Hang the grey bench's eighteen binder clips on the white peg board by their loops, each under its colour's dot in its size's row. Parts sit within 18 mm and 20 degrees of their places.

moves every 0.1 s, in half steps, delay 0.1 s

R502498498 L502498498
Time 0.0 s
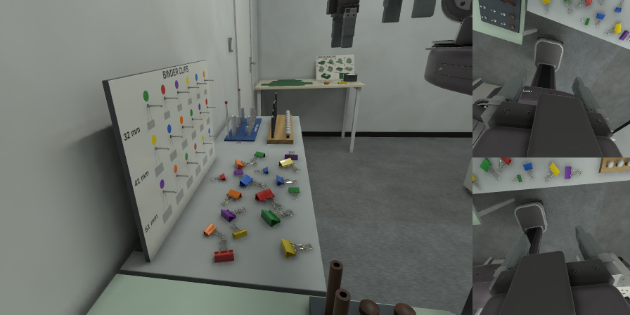C523 R577506461499600500507500600094e621406428 L573496378500600499508501600094e616404335

B504498498
B513492494
B525484489
L490502506 B537477485
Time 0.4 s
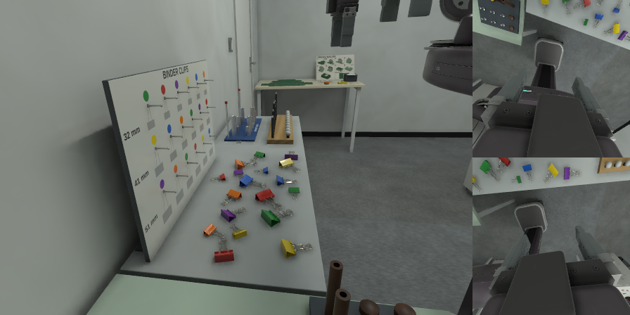C523 R574506466499600500510500600094e617406432 L568495383500600500510500599094e611404340

R486506510 B545472481
B550469479
B551467478
B547470479
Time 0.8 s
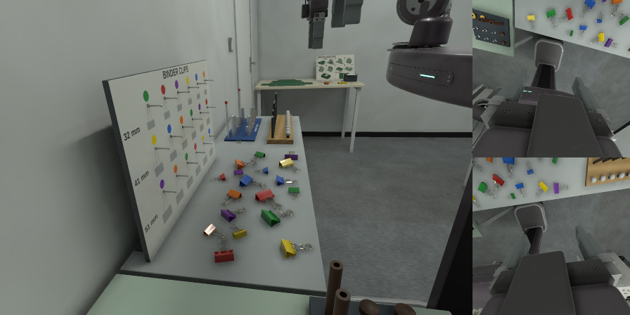C523 R559507484500600500515500599094e602406448 L549496402500600499515501599094e590404356

B542473481
B532480486
B520488492
B508495496
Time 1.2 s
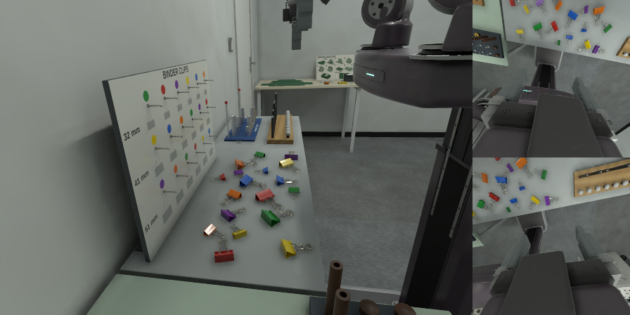C523 R551507499500600500519501598094e592406460 L537496417500600499520501598094e576404368

hold
hold
hold
hold
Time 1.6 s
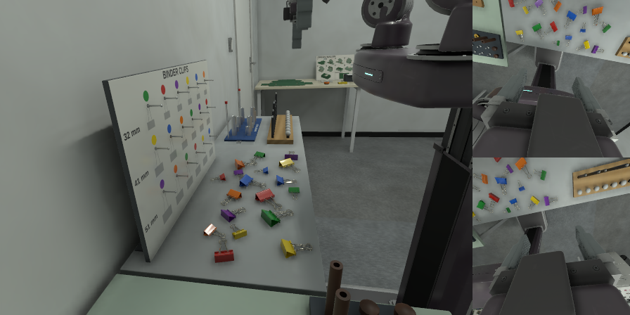C523 R552506497499600500520500598094e592406461 L539495415500600500520500598094e576404369

hold
hold
hold
hold
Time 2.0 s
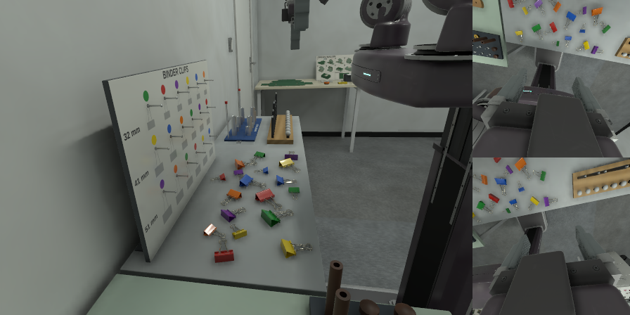C523 R551507498500600500520500598094e592406461 L537496416500600499520501598094e575404369

R498512490496502500460 L496514496500496498463
R490532482490504500460 L484536500498490494500
R477560471484506502460 L466570503494480490500
R469586461478506502500 L454598505494472488500
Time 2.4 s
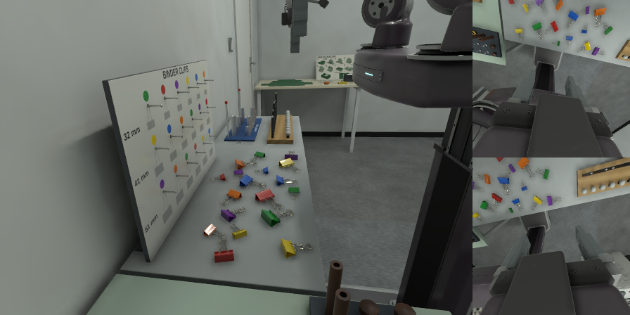C523 R549513495499600493522507597094e586408465 L534504416505600497512502599057e569406375

R463602455478508498500 L446614505494466488500
R463608449480508496460 L442622505496464488500
R465608449486504496486 L442624503498462490500
R467608449490502496500 L444626503498462492500
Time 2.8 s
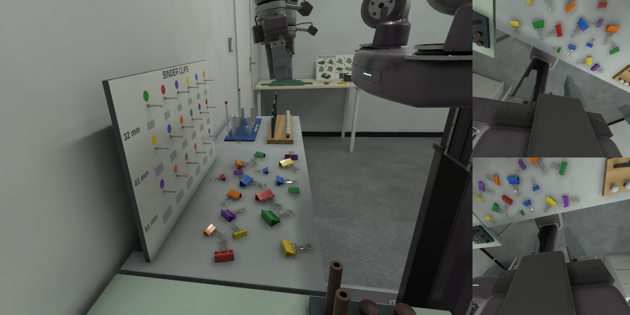C523 R541537485502598479527520594048e568420476 L522529418515599496487506599057e548420389

R467608451496500496500 L444624503500462494500
R467610453502496498500 L442624505502462496500
R465612455506492498500 L440626507504462498500
R463612457512490500500 L440626507504462500500
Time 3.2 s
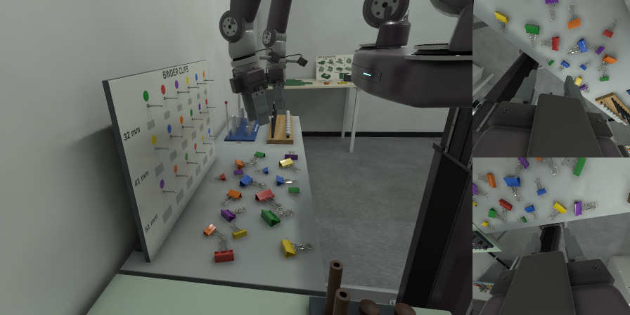C523 R534561476507597479525519595048e549438478 L510556419521598501461507592057e529442396

R463610459516488504500 L440624507506462502500
R463610459520486506500 L440626507506462504500
R463604461520486510500 L440620507508462506500
R465596465520486512500 L444610507508466506500
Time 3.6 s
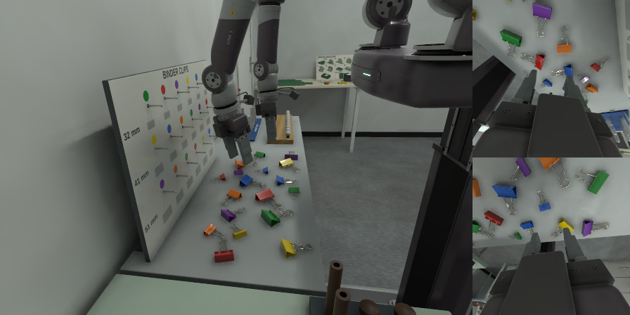C523 R526585467506600492516507598048e535458468 L497583421519598510437505578057e518467397

R473572473516490512500 L458580505508474506500
R480544484510494510500 L474550503506484506500
R492518492 L488522504502492506500
hold
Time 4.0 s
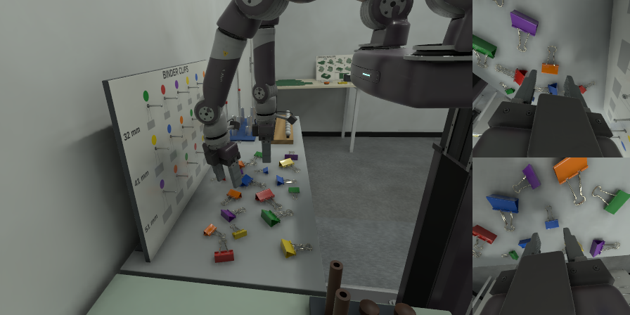C523 R522596463500600500511500599048e531469462 L491596422515598515427501569057e515480396

R500498500
hold
hold
hold
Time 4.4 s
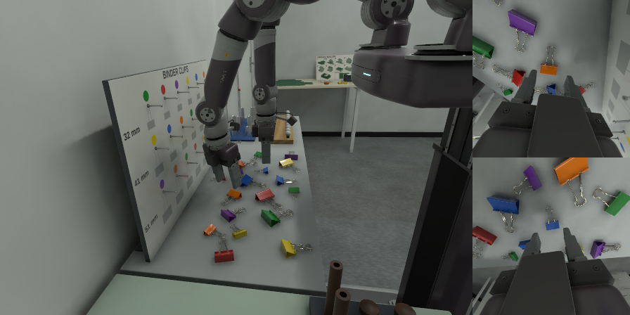C523 R522596464500600500511500599048e531469462 L491596422514598515427500568057e515480396

hold
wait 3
R504498498 L502496498
hold
R504498498
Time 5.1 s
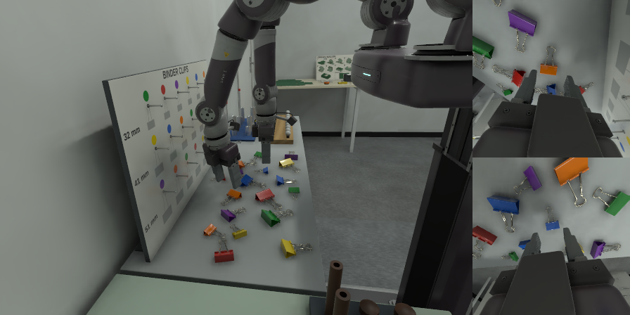C523 R522596463500600500511500599048e531469462 L491595422514598515427500568057e515479396

hold
hold
R502498498 L508508500502496500500
R502500498 L514518500502492500500
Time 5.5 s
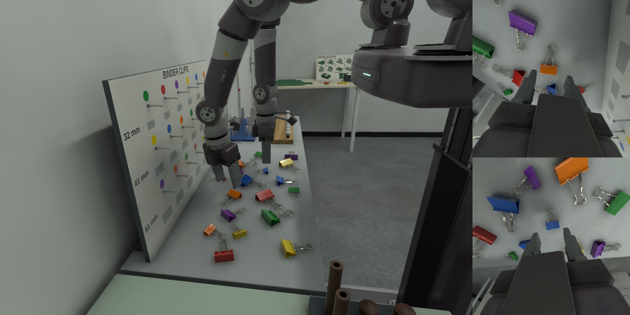C523 R522596463500600500511500599048e531469462 L492597422514598516426500567057e515480396

R502516500500498500500 L516530502500492500500
R502532504 L514536504500494500500
R502544504500498500500 L510540504500496500500
R500546502 L506534504
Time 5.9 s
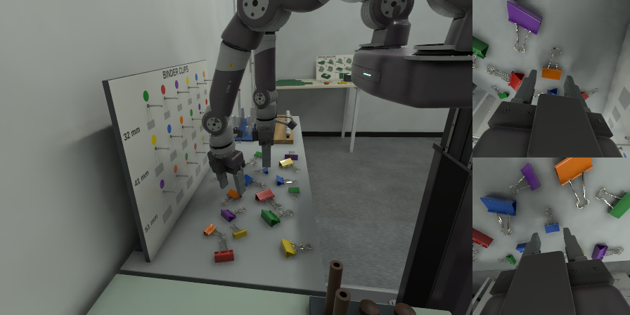C523 R522602464500600500509500600048e531475462 L494604423513598516423500564057e516486397

R502536500 L506524502
R502522500502500502460 L504514502500500500460
R502510500502500502460 L504506500500500500460
R500502498500500500460 L502500500500500500460
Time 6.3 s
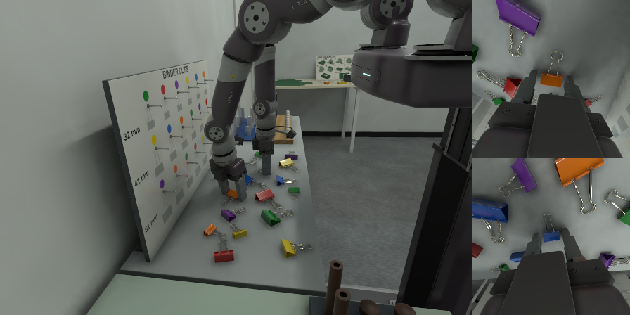C523 R522608464500600500509500600032e530481462 L495608424513598516423500564041e516490397

R500498498500500500490 L502498498500500500490
R502496500500500500490 L502498498502500500490
R502480500500500500490 L502498498502500500490
R502460498500500502500
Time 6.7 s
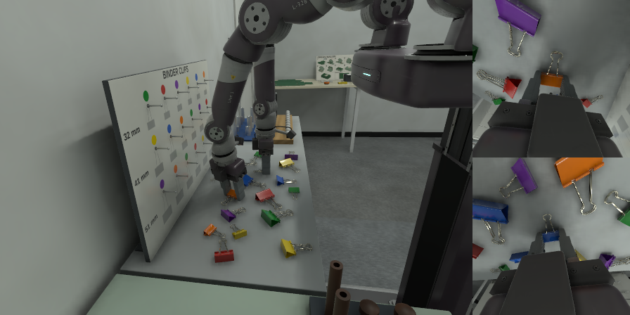C523 R522606464500600500509500600032e530479462 L495607424514598516423500564041e516490397

R496436500506500508500
R486418502512502516500
R468410503519504530500
R454408505525504545500
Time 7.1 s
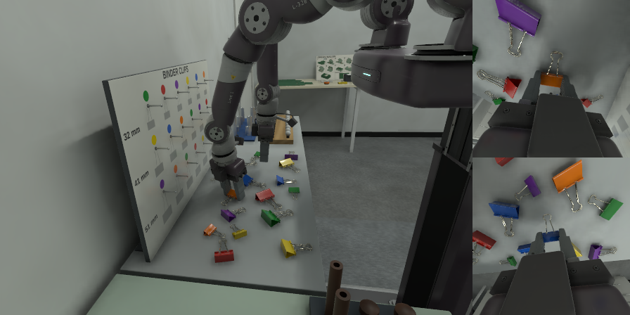C523 R516588465483598511512491599032e534464459 L495607424514598516423500564041e516490397

R444408505525502559500
R440406505521500564500 L502496498
R436402501514498570500 L502480500
R434398499510498574500 L500460500500500502500
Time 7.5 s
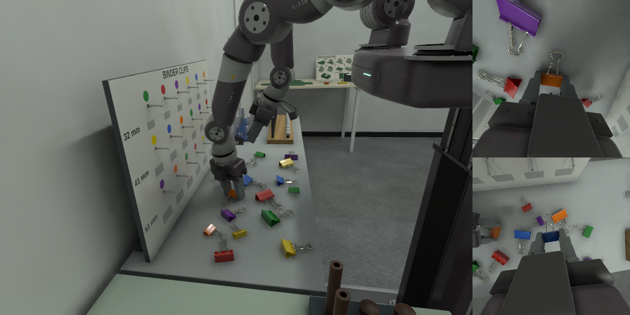C523 R503568466441578523518485597032e542454453 L494605424513598517423500564041e516489397

R436396499506496576500 L498442500500504506500
R440398499502494576500 L496432498500510514500
R436396499498494578500 L490436498499518528500
R434400499496494576500 L486448500497526544500
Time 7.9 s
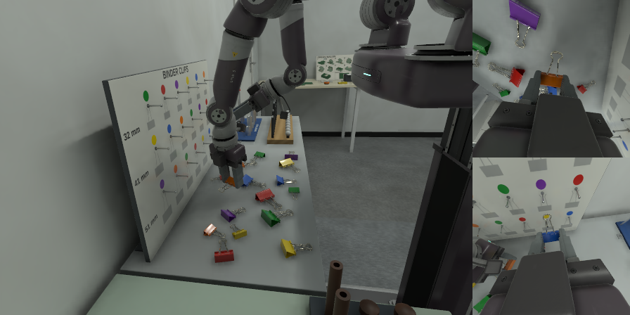C523 R491549466412542522521492598032e545456453 L493593423503599516428491569041e518474398

R442422501499494560500 L482458500493530556500
R450444501499494544500 L478458498489530562500
R466470501499496524500 L480456496485532564500
R480490502500500510500 L480456496483534566500
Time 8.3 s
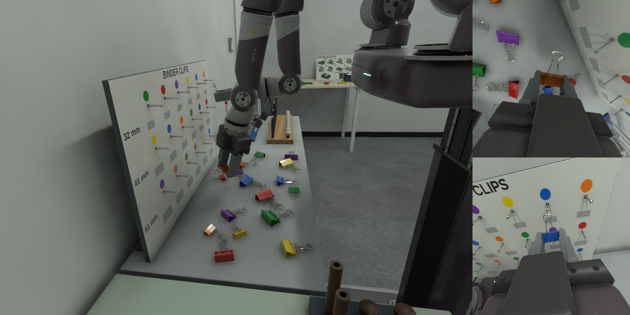C523 R480537467402511518518500598032e544462455 L488583423460591513459470586041e526464403

R492498502 L480454498479532566500
R498498500500500500500 L480454498475532565500
L480452500473530565500
R502498498 L482450500473530565500
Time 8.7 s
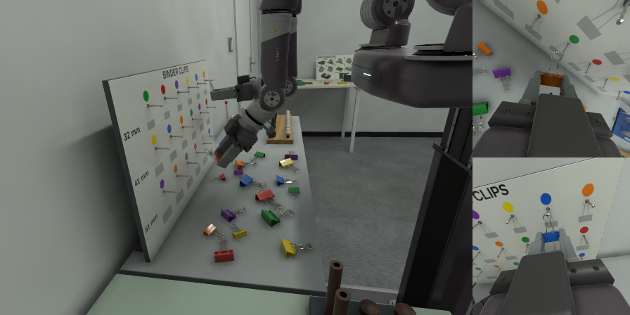C523 R479537467402510518519500598032e543463455 L484575423429570512491474596041e533466409

L478450502471528565500
L472454503473526563500
L470466505479520552500
L470476505485512538500
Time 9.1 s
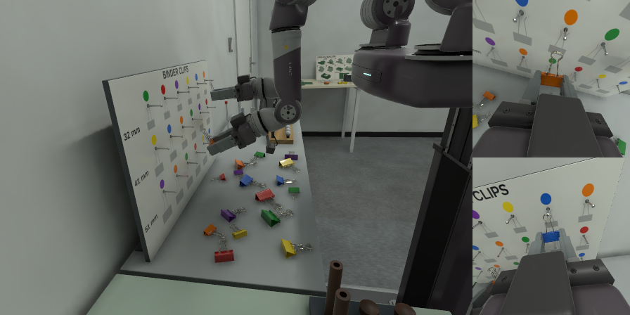C523 R480537467402511518519500598032e543463455 L478565424409537517517495598041e534475412

Re498500500 L476488505492506522500e498528490
L484496504
L492500500
L498498498
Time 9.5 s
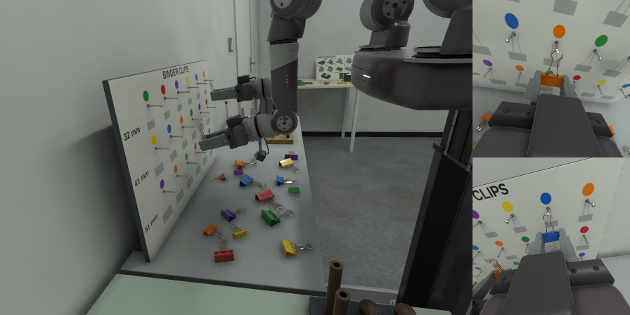C523 R480537467402510518519500598032e543463455 L474564425406529519520500598041e534479410

hold
hold
L502498498500498500500
hold
hold
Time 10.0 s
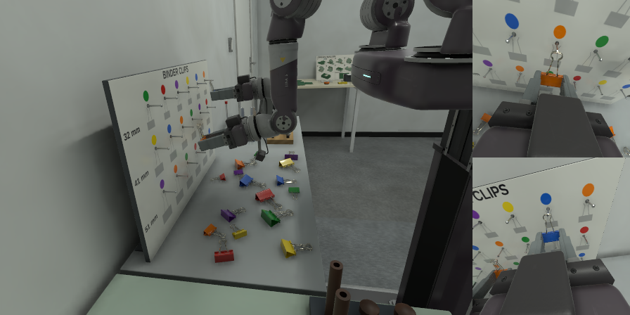C523 R479537467402511518519500598032e543463455 L474564425406529518519500598041e534478410

R498500500 L496500502
R492500502 L490500504
R484500502 L482500504
R480498504 L476498503
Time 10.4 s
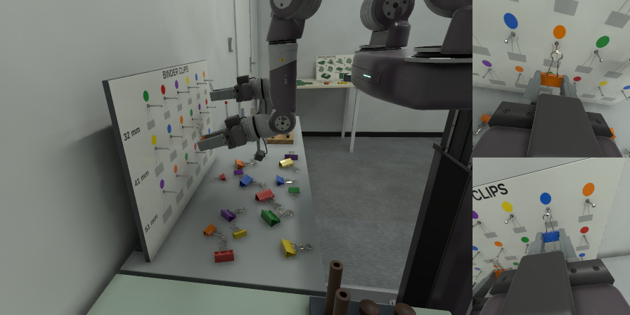C523 R478538467402510518519500598032e543463456 L472564426406529518519500598041e533479410

R480498504 L476498501
R482498502 L480498502
R486498502 L484502502
R490502500500500500512 L490504502500500500512
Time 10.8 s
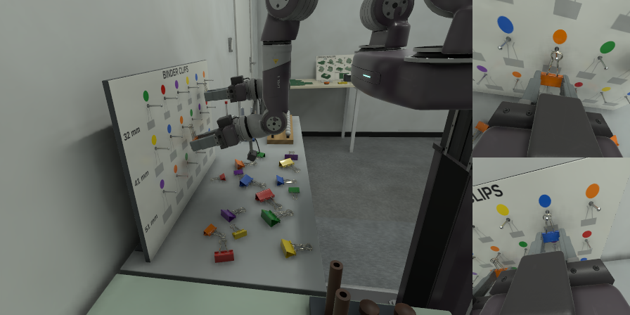C523 R473538468402510518519500598032e542464456 L467565427406529518519500598041e531480408

L496502500
hold
hold
R504498498 L504498498
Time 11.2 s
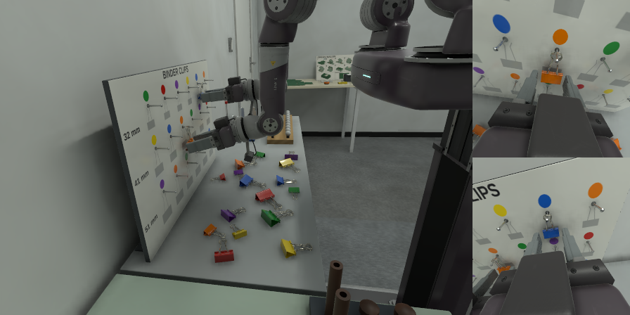C523 R472538468402510518519500598044e541464456 L466565427406529518519500598053e530480408

R518496496 L518496496500502500500
R534496495500498498500 L536496493502504498500
R554504495504496490500 L558500491506506490500
R564518499508494480513 L574506492512506478495
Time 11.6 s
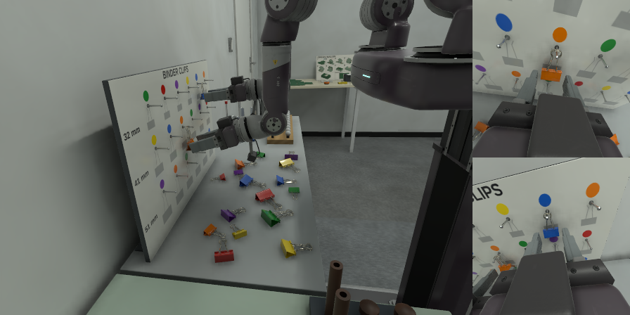C523 R479539468402514517517498599044e543462457 L473565426408532521521498598053e532478409

R560544513513488462500 L578520496523498458500
R551568529519482444500 L580536500531488439500
R547582539521478434500 L580544504536478429500
R549588541524474428500 L582544504538468429500
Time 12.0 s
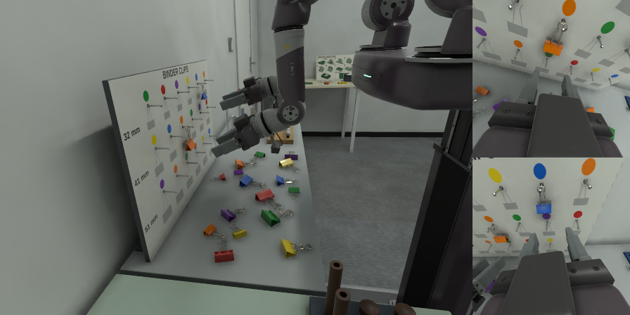C523 R489549472409541511505484599057e546456466 L488571425421556524512475596048e536468409

R551586541524470428500 L582542502537460433500
R553584543522468428500 L582540500535454437500
R555582545522466428500 L584540500533450441500
R557582545522464428500 L582538502527446443500
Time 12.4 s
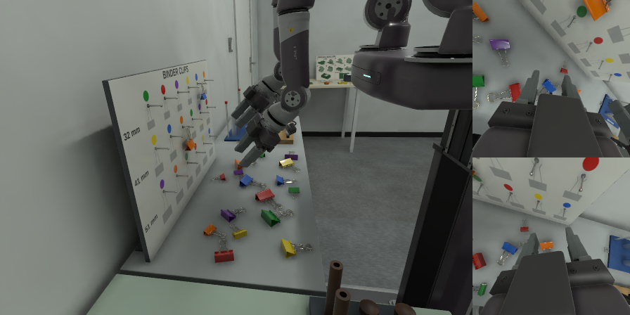C523 R499568482440580504472474592057e546454475 L505580426447581523467455583048e539463410

R557580547522466428500 L582538500519444446500
R557576547524468430500 L582538500511442450500
R553570547521470432500 L582536498505440452500
R547562543519472438500 L582534498499440454500
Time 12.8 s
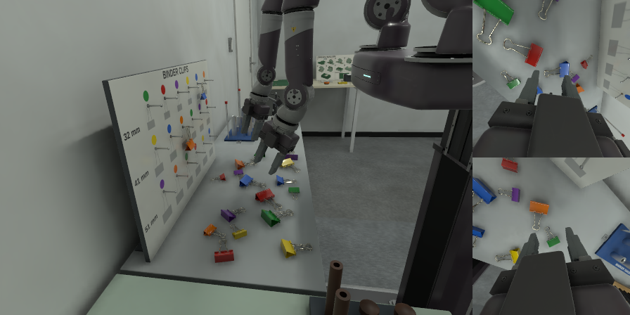C523 R511586492485599508438484577057e539464479 L521588426471594516423467554048e543464413

R535546531513480452500 L580534498493442458500
R522526518509488470500 L572530498489446464500
R512512506 L556520497489458472500
L536512499492474482500
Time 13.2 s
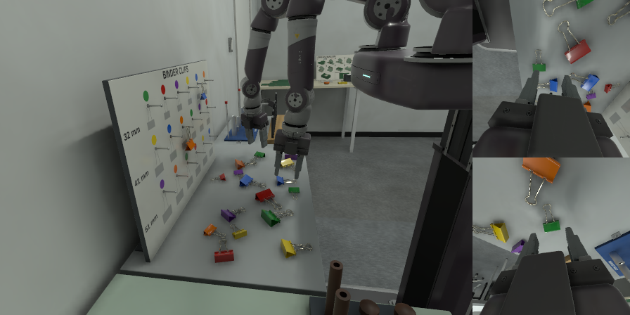C523 R518595499514598515426500567057e535473479 L537595426494600503402494518048e546468418

R500498496502500500500 L518506498498488492500
L506502498500496496500
hold
L500498498500500500500
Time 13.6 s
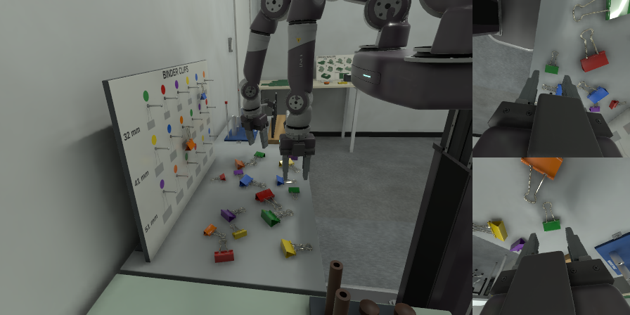C523 R518595498514598516426500567057e535474479 L540596426500600500400500510048e545469418

hold
hold
R502516500 L502516498500502500500
R504534504500498500500 L502534500500504500500
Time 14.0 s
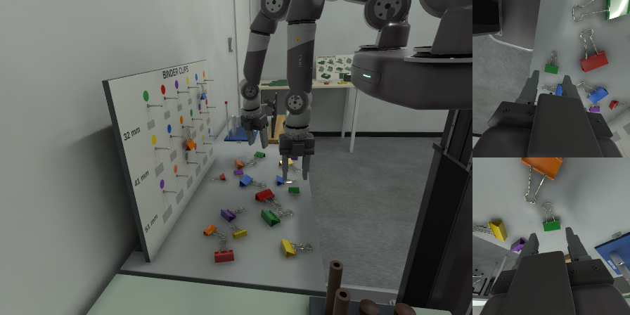C523 R518595498514598516426500567057e534475479 L540596426500600500400500510048e545470418

R506546508 L500546500
R506548508 L500548500500502500500
R506538504 L500536498
R506522502500498502460 L502522498502500500460
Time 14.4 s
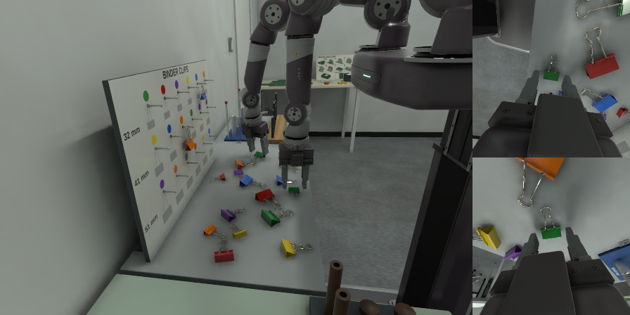C523 R519605500514598515426500567057e534484480 L540606426500600499401500512048e545480419

R502506500500498502460 L502508500502500500460
R502500498500500500460 L500500498500500502460
R502500498500500500490 L500498498500500502490
R502496498500500500490 L502496498500500500490
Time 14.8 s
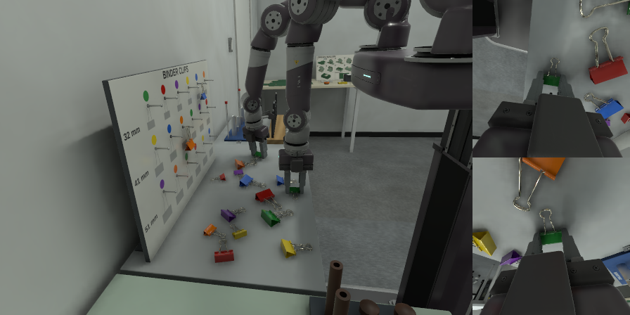C523 R519607500514598515425500566041e534486481 L540608426500600500401500512032e545481419

R502480498502500500490 L502482498500500500490
R500460496 L498460498502502500500
R492440486500504508500 L490438492502508506500
R485428470496510518500 L478424482504516512500
